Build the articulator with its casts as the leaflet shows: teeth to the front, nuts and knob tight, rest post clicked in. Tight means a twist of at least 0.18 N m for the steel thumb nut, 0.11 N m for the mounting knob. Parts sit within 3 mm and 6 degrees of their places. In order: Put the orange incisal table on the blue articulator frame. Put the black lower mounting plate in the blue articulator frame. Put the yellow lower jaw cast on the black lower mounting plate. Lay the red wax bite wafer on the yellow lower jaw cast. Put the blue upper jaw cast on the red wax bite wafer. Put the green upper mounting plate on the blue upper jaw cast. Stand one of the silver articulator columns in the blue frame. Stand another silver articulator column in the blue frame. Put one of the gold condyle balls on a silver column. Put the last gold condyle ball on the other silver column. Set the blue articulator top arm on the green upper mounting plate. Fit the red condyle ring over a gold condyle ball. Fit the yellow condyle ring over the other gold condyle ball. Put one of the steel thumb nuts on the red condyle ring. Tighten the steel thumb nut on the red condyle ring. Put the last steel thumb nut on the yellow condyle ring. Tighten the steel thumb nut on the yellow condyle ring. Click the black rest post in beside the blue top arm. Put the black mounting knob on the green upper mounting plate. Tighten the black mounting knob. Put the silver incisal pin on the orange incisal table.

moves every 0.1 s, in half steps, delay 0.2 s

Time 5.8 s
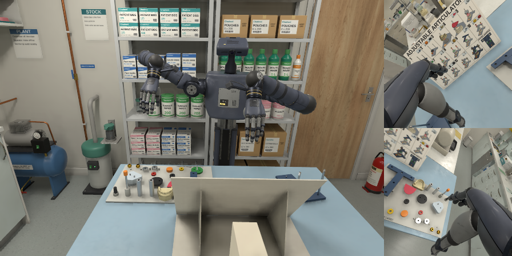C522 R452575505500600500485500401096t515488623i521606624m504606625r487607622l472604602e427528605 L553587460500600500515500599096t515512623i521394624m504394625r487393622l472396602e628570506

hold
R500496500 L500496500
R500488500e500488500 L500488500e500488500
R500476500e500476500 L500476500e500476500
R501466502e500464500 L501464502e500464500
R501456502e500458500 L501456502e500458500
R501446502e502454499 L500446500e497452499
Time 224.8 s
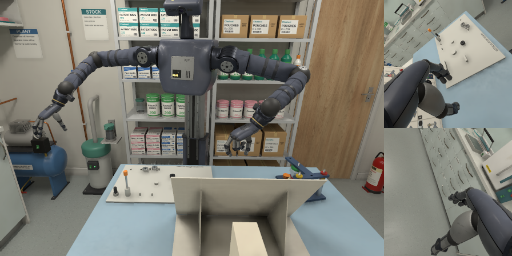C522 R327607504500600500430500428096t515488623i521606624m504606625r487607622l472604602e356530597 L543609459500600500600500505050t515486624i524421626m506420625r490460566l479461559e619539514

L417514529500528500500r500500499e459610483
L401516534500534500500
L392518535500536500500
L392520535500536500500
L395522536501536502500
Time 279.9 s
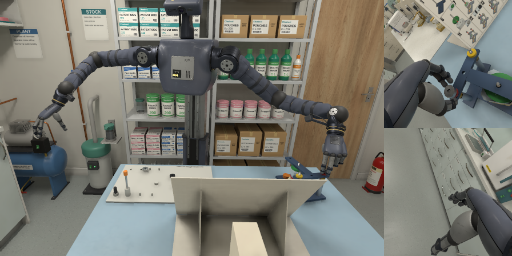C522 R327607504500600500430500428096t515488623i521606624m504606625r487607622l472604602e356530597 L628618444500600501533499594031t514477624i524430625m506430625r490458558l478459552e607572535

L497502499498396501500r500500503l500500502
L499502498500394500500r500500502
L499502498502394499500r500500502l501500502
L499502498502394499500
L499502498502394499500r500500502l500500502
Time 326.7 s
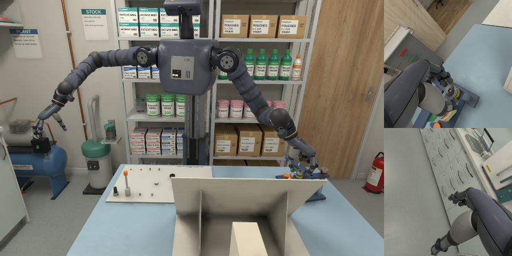C522 R327607504500600500430500428096t515488623i521606624m504606625r487607622l472604602e356530597 L601617438500600499406500534034t515478624i523429626m506429625r490460566l479461559e588590525

hold
hold
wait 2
L502502499
hold
L502502499
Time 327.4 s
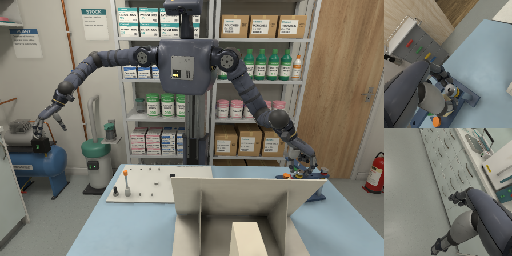C522 R327607504500600500430500428096t515488623i521606624m504606625r487607622l472604602e356530597 L601617438500600501404500527034t515478624i523429626m506429625r490460566l479461559e587591522

hold
hold
L500500500500502500500t500496500i500505500m500504500
L500500500497502499500t500488500i500513500m500512500
L500498500497502499500t500488500i500511500
L500500500500502500500t500499500i500504500m500505500
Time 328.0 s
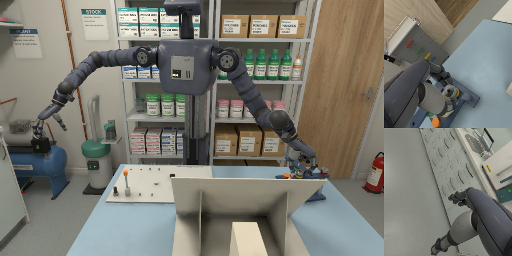C522 R327607504500600500430500428096t515488623i521606624m504606625r487607622l472604602e356530597 L601617438500600501404500527032t515477624i523430626m506430625r490460566l479461559e587590522

L500500500t500494498i499505498m500502498r500500499
L498500501500504500500t501486496i499508497m500505497r500500497l500500498
L498500501500504500500t502480493i498511496m500507496
L498500501500506500500t502481494r500500497l501500497
L500498500500516500500t502481494i498513496m500509497r500500497e516490514
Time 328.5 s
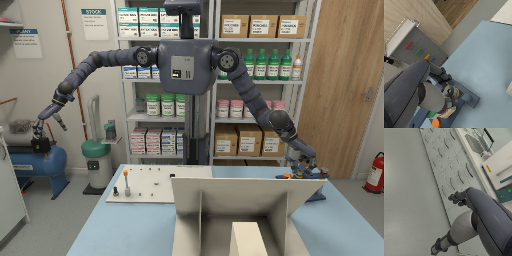C522 R327607504500600500430500428096t515488623i521606624m504606625r487607622l472604602e356530597 L601617438500600500404500529021t515472625i524437626m506436626r490460566l479461559e587590523

L500498500500530500500m500509497r500500497l501499498
L500500500500562500500t501481494r500500497l500500498
L500500500500592500500
L501498502500608500500i497511496r500499497l500500498
L501498502500610500500
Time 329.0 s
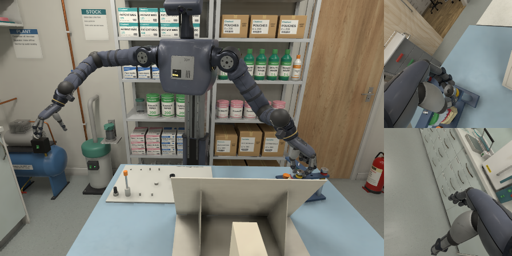C522 R327607504500600500430500428096t515488623i521606624m504606625r487607622l472604602e356530597 L601618438500600500415500553018t516471624i525438626m506437625r490460561l479460555e592587529

L501498502498606501500
L501500502499602503500r500499498l500499498
L500498500500596500500
L500498500500590500500
L502498499498590501500r499499499l500499499
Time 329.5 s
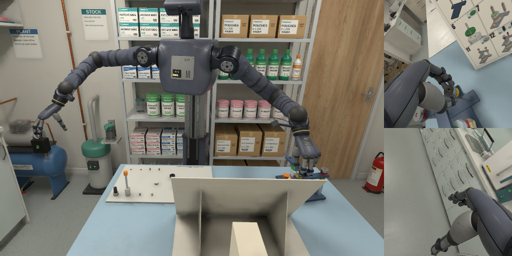C522 R327607504500600500430500428096t515488623i521606624m504606625r487607622l472604602e356530597 L601618438500600501496499600018t516471624i524437626m506437625r490459558l479460553e609569542

L502498499498592501500
L500498500500596500500
L499500498501602502500
L499500498501606502500
L499498498500602500500
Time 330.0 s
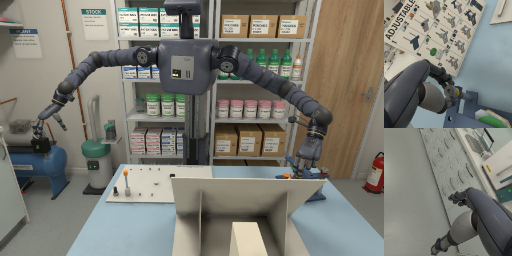C522 R327607504500600500430500428096t515488623i521606624m504606625r487607622l472604602e356530597 L601618438501600500566500576018t516471624i524437626m506437625r490458556l478458551e615558530

L500498500500594500500
L500496500500580500500
L499496498502560499500
L499496498502538499500
L500496500500518500500t498481494r500499500
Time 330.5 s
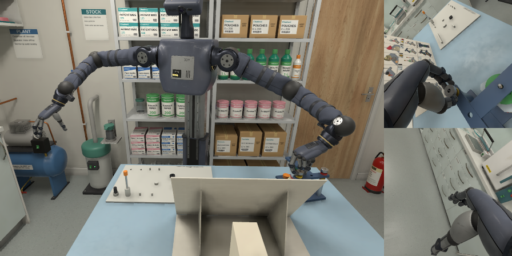C522 R327607504500600500430500428096t515488623i521606624m504606625r487607622l472604602e356530597 L601618438500600499600500496018t517471624i524437626m506438625r490458556l478458551e611555507

hold
hold
L499498498501496497500t499486496i499509498m500506498
L499498498500490500500t500495499i500503499m500502499
L499498498500480500500t500501500i500499500m500499500
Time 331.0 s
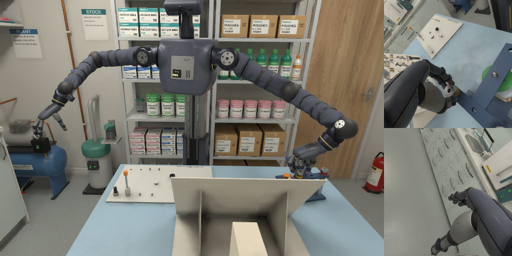C522 R327607504500600500430500428096t515488623i521606624m504606625r487607622l472604602e356530597 L601618438500600500596500472018t516471624i524437626m506437625r490457556l478458551e609556502

L498498501500468500500t500502500i499498500m500498500
L500500500500446500500t500503500i499497500m500497500
L499502503500426500500t500503500i499496500m500496500
L499502503500410500500t500505500i500494500m500494500r500502503l500501504
L499500503500398500500t499504500r500502506l500501503
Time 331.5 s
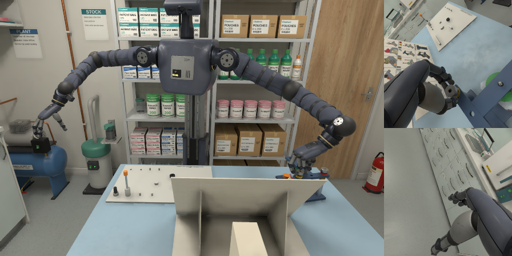C522 R327607504500600500430500428096t515488623i521606624m504606625r487607622l472604602e356530597 L601617438500600500600500498025t516474625i524435626m506435626r490457556l478458551e612555508

L501500502500396500500t499501500r500500505l501502506
L503498501498402501500r500500503l501500503
L500500500498406501500r500500502l500500503e493526572
L498502501500408500500r500500502l500500502e469562561
L498502501500408500500r500500502e446594547
